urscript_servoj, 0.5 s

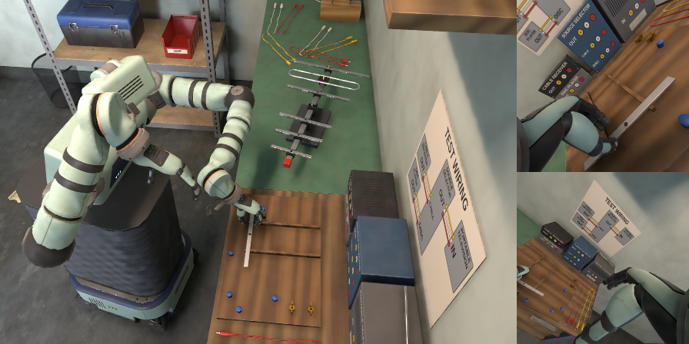R joints 142 80 -56 89 159 -152 107, 483 -266 454, 0 0 -100, 100 0 0, 81, tips 13 -10 103, 18 89 104, 3 90 105. L joints 115 30 -83 97 96 -111 142, 565 -44 51, 0 0 -100, -98 -21 0, 21, tips 12 -22 105, 17 -56 105, 3 -56 105. Torso joints 92. Base. Camera 814 -737 1134, -20 62 -76, 95 30 -1
servoj([2.4800, 1.3920, -0.9702, 1.5557, 2.7754, -2.6574, 1.8720]) # right
rq_move(0) # right
set_thumb([0.013, -0.010, 0.103]) # right
set_index([0.018, 0.089, 0.104]) # right
set_middle([0.003, 0.090, 0.105]) # right
servoj([2.0014, 0.5262, -1.4500, 1.7002, 1.6705, -1.9318, 2.4768]) # left
rq_move(187) # left
set_thumb([0.012, -0.022, 0.105]) # left
set_index([0.017, -0.056, 0.105]) # left
set_middle([0.003, -0.056, 0.105]) # left
set_torso([0.092])
set_base([0.000, 0.000, 0.0000])

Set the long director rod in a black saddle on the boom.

servoj([1.9642, 0.5102, -1.4691, 1.6928, 1.6172, -1.9089, 2.4810]) # left
set_thumb([0.013, -0.022, 0.104]) # left
